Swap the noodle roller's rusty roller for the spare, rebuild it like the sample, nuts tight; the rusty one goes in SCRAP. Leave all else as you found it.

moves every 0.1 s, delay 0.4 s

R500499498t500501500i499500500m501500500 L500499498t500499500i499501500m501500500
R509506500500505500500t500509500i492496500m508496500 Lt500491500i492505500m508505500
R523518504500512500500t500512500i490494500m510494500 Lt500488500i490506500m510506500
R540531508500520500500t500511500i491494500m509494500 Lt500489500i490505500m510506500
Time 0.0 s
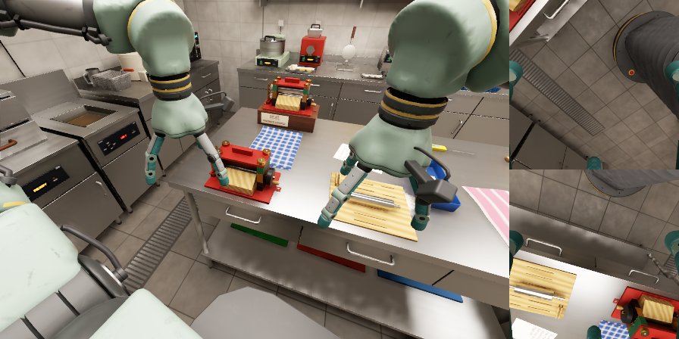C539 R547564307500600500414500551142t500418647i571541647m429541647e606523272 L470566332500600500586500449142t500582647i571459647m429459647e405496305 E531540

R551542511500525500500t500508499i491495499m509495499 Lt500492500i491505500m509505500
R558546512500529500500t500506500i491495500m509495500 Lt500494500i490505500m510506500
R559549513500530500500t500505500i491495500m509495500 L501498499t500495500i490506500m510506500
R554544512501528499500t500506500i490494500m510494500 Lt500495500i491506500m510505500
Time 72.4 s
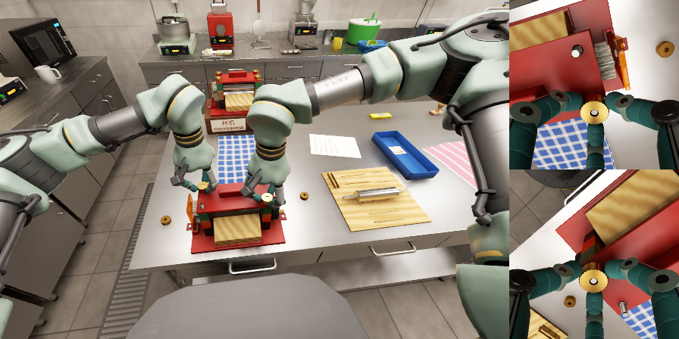C544 R510603330500600500456500590028t500478646i520510647m482511646e577521324 L467603339500600500405500469028t500522646i518489646m479489647e407557306 E493545

R500498499500577500500i501501500 L500497499500577500500i501499500e500485499
R501499499500578500500 L501498499500577500500i501499500m499499500
R500498499501577500500 L500498499500577500500t500501501
R500499499501578500500t500499500 L500498499500578499500
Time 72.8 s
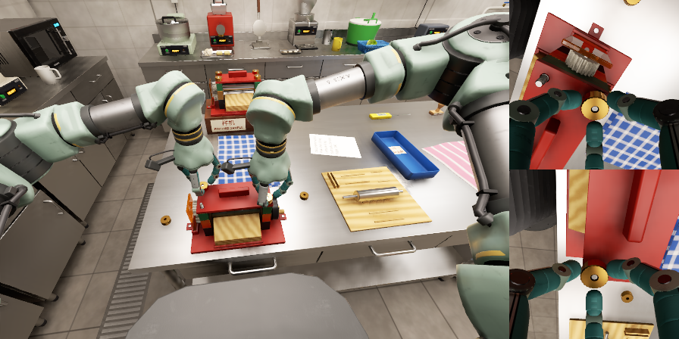C544 R510601329500600500539500592030t500477646i520511646m480511646e577522324 L467601339499600500414500551031t500523646i520489646m479488646e406549306 E493545

R500499498500577500500 L500499498500578499500
R500499498500577500500 L500499499500577499500
R500499498500577500500 L500499499501577500500
R500499499500578500500 L500499499501577500500
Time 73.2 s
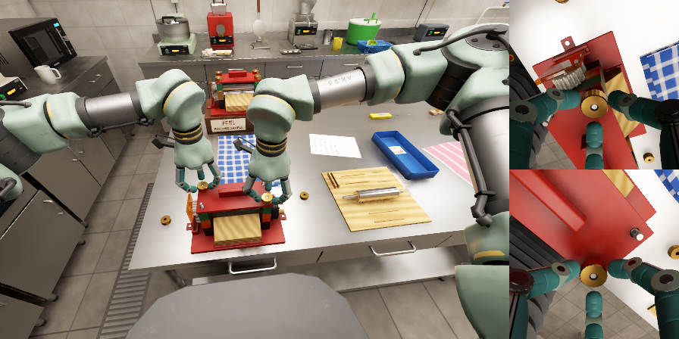C544 R510601330500600500596500528033t500476646i521512646m479512646e578524325 L467601339499600500485500599033t500524646i521488647m479488646e406543305 E493545

R501499499500578500500 L500498498500578500500
R500499499500578500500 L500499498500578500500
R500501498500577500500 L501500499500577500500
R500503498500577500500 L500503499500577500500
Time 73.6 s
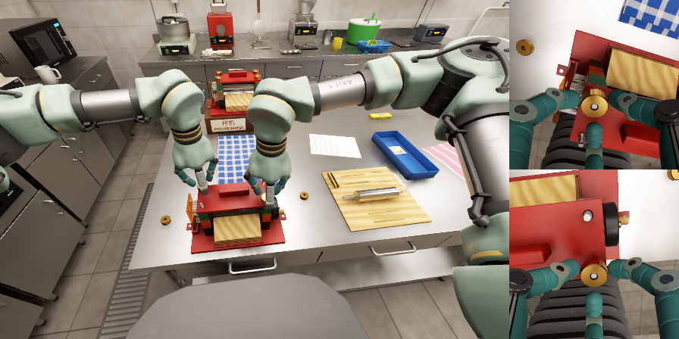C544 R510601330500600500583500444034t500475646i521512646m479512646e579528326 L467601339500600500567500574034t500525647i521488647m478488646e406538305 E493545

R500504498500577500500 L500504499500577500500
R500504499500577500500 L500504499500578500500
R500503499500578499500e499516503 L500503499500578500500
R500502499500578500500 L500502499500577500500
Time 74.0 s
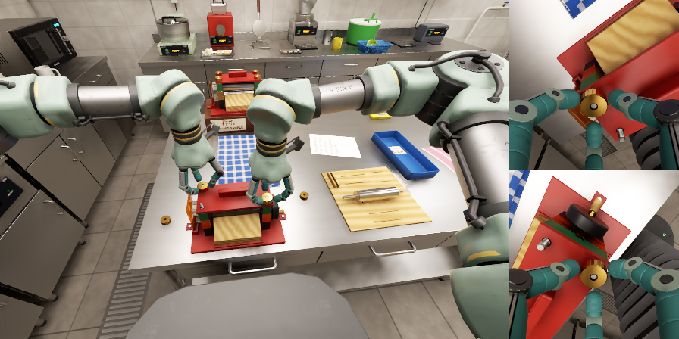C544 R510601330500600500508500400034t500475646i521512646m479512646e580533327 L467601339500600500600500494034t500525647i521488647m478488646e406533304 E493545

R500500499500578500500 L500500499500577500500
R500500499500564500500 L500499499500564500500
R500499499500540500500 L500498499500541500500
R500499499500518500500 L500499499
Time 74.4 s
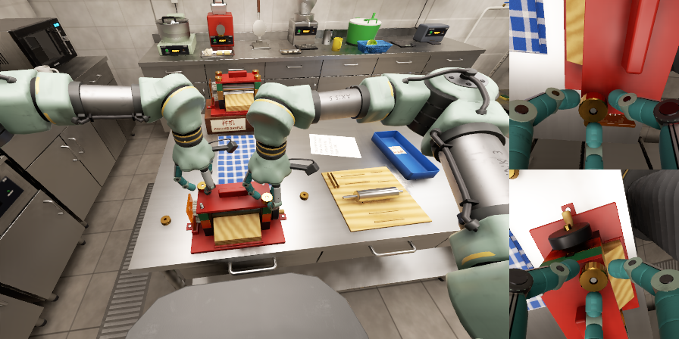C544 R510602329500600500428500430034t500475646i521512646m479512646e580539328 L467603339500600500558500419034t500525647i521488647m478488646e407530304 E493545

hold
hold
hold
hold
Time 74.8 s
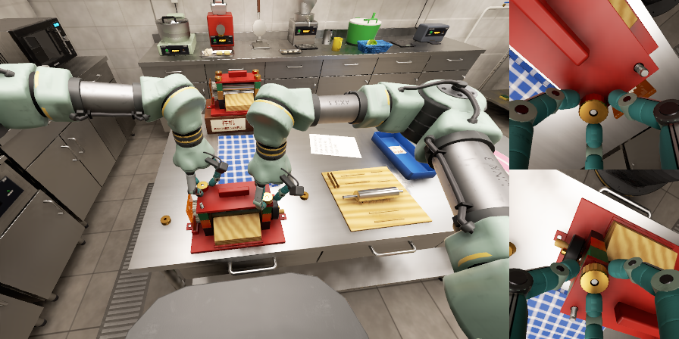C544 R510603330500600500400500499034t500475646i521512646m479512646e580543328 L467603339500600500487500401034t500525647i521488647m478488646e408528303 E493545

hold
R500499499500499500500t500504500i496498500m503498500 L500498498500499500500t500494500i496502500m504502500
R500499499500498500500 L500498498500498500500
Rt500504500i496498500m503498500 Lt500494500i496503500m504502500
R500499498500497500500t500504500i497498500m504498500 L500499499500497500500t500499500i496502500m504502500
Rt500502499i497498498m503499499 Lt500494497i494504497m506503497
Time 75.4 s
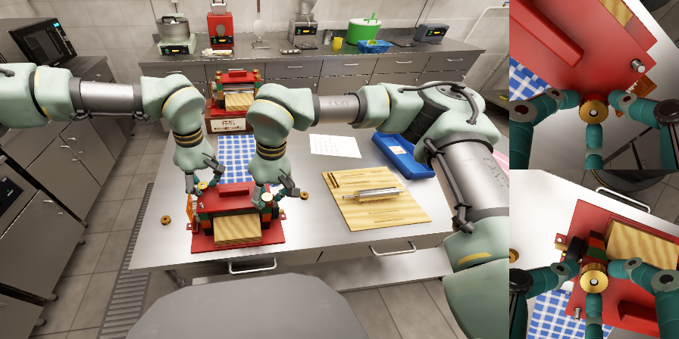C544 R510603329500600500400500504033t500475646i521512646m479512646e580544328 L467603339500600500483500402034t500525647i521488647m478488646e408528303 E493545

R500499499500493500500t500507497i491494495m509495496 L500499499500493500500t500490495i488507494m511507494
R500499499500475500500t500510495i486492493m514493493 L500499499500476500500t500485493i484509490m515509491
R500498499500454500500t500508497i490493495m511494495 L501498499500454500500t500486494i484509491
R500498498501437500500m510495495 L500498499500437500500t500487494e497512502
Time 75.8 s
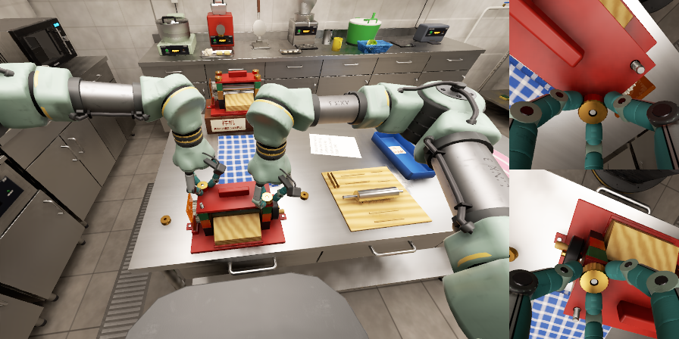C544 R510603330500600500400500501027t500479647i518511647m481510647e580544328 L467603339500600500485500401026t500521647i518489647m481489647e408528303 E493545

R500498499501430500500 L500498499500430500500
R500498499500428500500m511496495 L500498499501428500500i484508492
R500498499500428500500 L500498499501428500500
R500498499500428500500i490493495 L500498499500428500500
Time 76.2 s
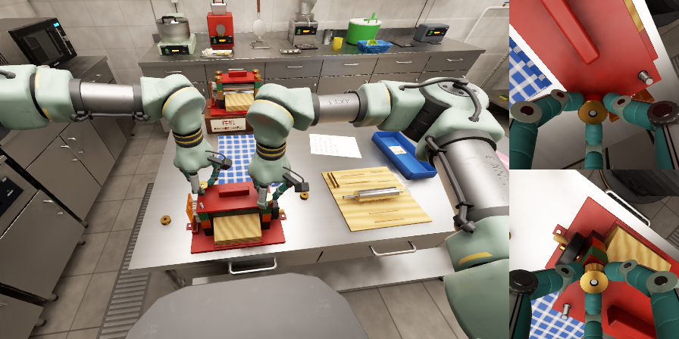C544 R510603329500600500405500470024t500480646i517510646m482509646e580542328 L467603339500600499516499401024t500519646i518490646m483490646e408529303 E493545

R500498498500428500500 L500498499500428500500
R500498499500428500500 L499498499500428500500
R501498498500428500500 L499498499500428501500
R501498499500428500500 L499498498500428500500
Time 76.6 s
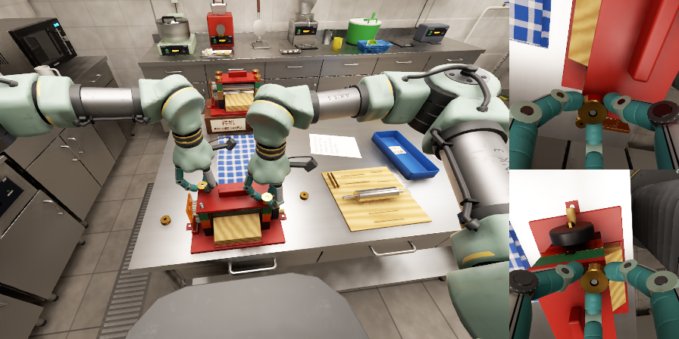C544 R510603330500600500457500410024t500480646i517510646m482509646e580537327 L467603339501600500583499444024t500519646i518490646m483490646e407532304 E493545

R500498498500428500500m511496495 L499498498500428500500
R500498499500428500500t500509496i489492494m513496494 L499498498500428500500
R500498499500428500500t500510495i488491493m515495493 L500498498500428501500e501515503
R501498499500427500500t500507496i491493495m511497495 L500498498499428501500
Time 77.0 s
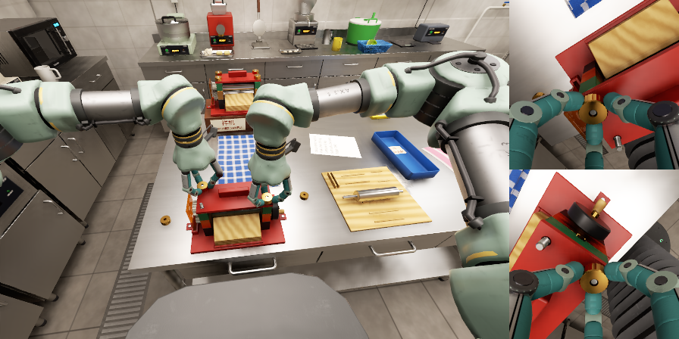C544 R510603329500600500537500407024t500480646i517510646m482509646e579532327 L467603339501600500597499523024t500519646i517490646m483490646e406536304 E493545

R501498498500427500500t500508496i489492494m513496494 L500498497500428500500
R500498499500428500500t500510496i488492494m514495494 L500498497500428500500
R500498499500428500500t500512495i486491492m516494492 L500498497500428500500
R500498499500428500500 L500498497499428500500
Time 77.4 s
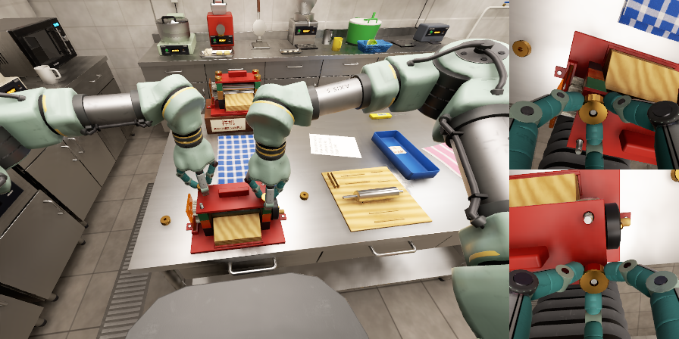C544 R510603329500600500593500464024t500480646i517510646m482509646e579529326 L467603339500600501549499587024t500519646i517490646m483490646e405540304 E493545

R500498499500428500500 L500498497499428500500
R500497499500428500500 L501498497500428500500e504519503
R501497499500428500500 L501498497500428500500
R501498499500427500500 L501498497500428500500
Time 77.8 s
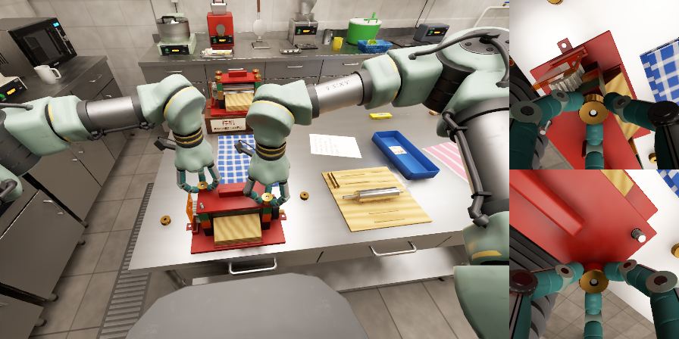C544 R510603329500600500590500544024t500480646i517510646m482509646e578525325 L467603339500600501469499595024t500519646i517490646m483490646e405545305 E493545

R500498499500427500500 L501498498500428500500
R500498499500428500500 L501498498500428500500
R501497499500432500500 L501498498500432500500
R501497499500451500500e497494499 L501498498500451500500
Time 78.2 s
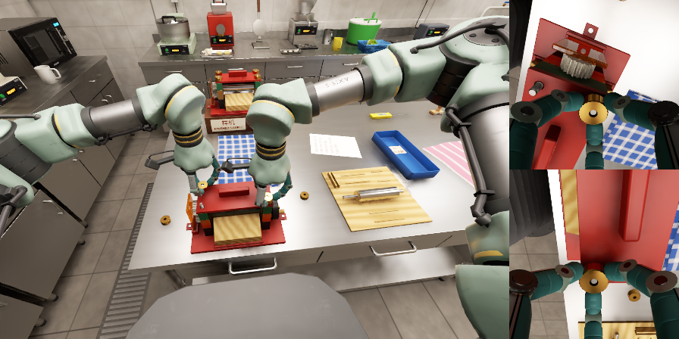C544 R510602329500600500518500598024t500480646i517510646m483509646e577522324 L467602339500600500405499532024t500519646i517490646m482490646e406552306 E493545

R501498499500473500500
L501498499500491500500
hold
hold
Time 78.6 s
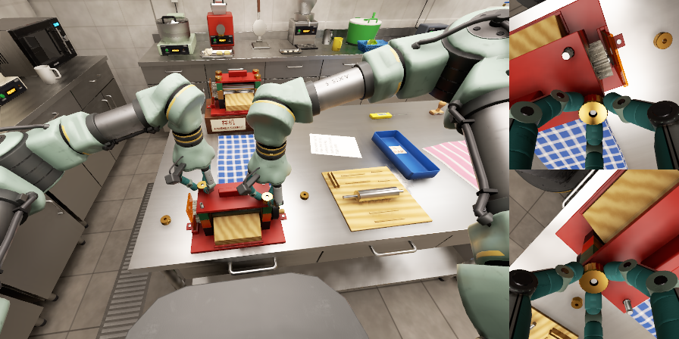C544 R510602329500600500450500587024t500480646i517510646m483509646e577520324 L467602339499600500407499464024t500519646i517490646m482490646e406556306 E493545

hold
R500498498500506500500t500506498i492495497m508497497 L501498499500507500500t500493497i492505496m507504497
R500498498500516500500t500501500i499500500m500500501 L501498499500516500500t500501500i499500500m501500500
R500497498500536500500t500499500i501501500m499501500 L501496499500537500500t500502500i501499500m499499500e499492500
R500496499500556500500t500498500i502501500m498501500e500505501 L501495499500556500500t500502500i503499500m498498500e499487500
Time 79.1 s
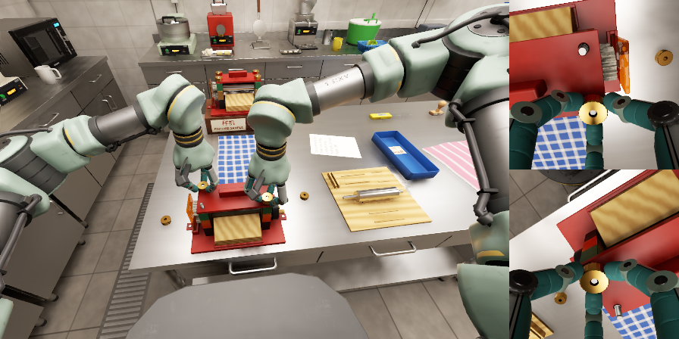C544 R510603330500600500438500578024t500480646i517510646m483509646e576519323 L467603339500600500413499450024t500519646i517490646m482490646e407558306 E493545

R500494499500570500500m499500499e501504501 L500494498500570500500t500502500i503499500
R501493499500575500500 L500493498500575500500m499498500
R501494498500577500500 L500493499500576500500m500499500
R501496498500577500500 L501495499500577500500m501500500
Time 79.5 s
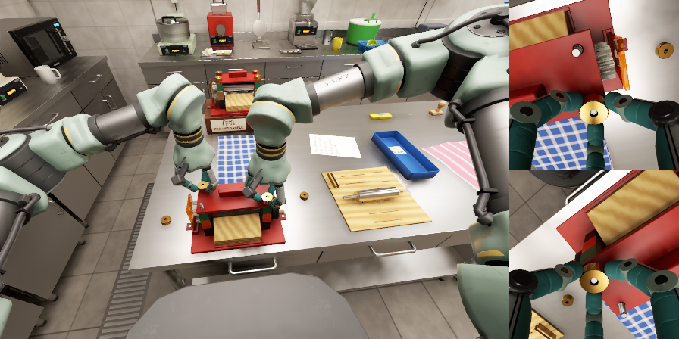C544 R510602329500600500451500587027t500478646i519510647m482511647e576520323 L467603339500600500406499465027t500521647i518489646m481491646e407556306 E493545

R500497498500577500500i501501500m499501500 L500497499500577500500t500502500m500500501
R500498499501577500500t500499500 L500498499500577500500i501500500m499500500
R500498499501577500500 L500498498500577500500m499499500
R500499499500577500500i501501500m499501501 L500498498500577500500
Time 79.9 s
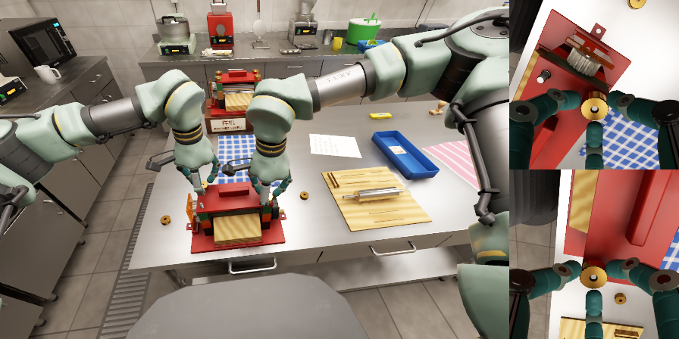C544 R510601330500600500530500595029t500477646i520510646m481511646e577520324 L467601339499600500411499545031t500523647i520488646m479488646e406549306 E493545

R500499499500577500500t500499500i501501500m499501501 L500499498500577500500
R500499499500577500500 L500499499500576500500
R500498499500577500500m499500500 L500499499500576499500
R500499499500577500500 L500498499500577500500
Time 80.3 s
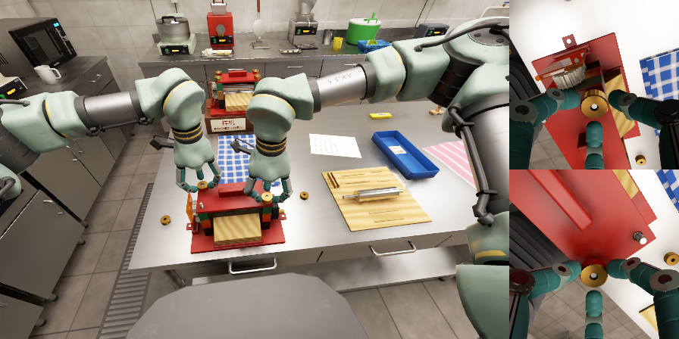C544 R510600329500600500593500537031t500476646i521511646m480511646e578523324 L467600339499600500478499597033t500525647i521488647m479488646e406543305 E493545

R500499498500577500500 L500498499500577500500
R500499498500577500500 L500499499500577500500e503492500
R501500498500577500500 L500500499500577500500
R501502499500577500500 L500502499500577500500
